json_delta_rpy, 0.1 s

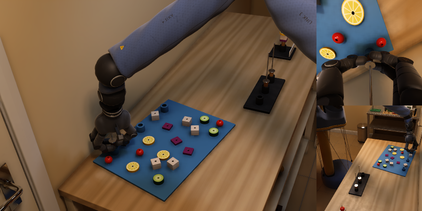R 674 -827 40, 12 -25 -96, 97 23 6, 5, tips 0 -16 158, 15 9 159, -15 14 160. Base. Camera 546 177 897, -3 -81 -58, -99 9 -8

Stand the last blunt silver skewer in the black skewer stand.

{"arm": {"position": {"x": 0.0, "y": 0.0, "z": 5.0}, "grip": 0.01}}
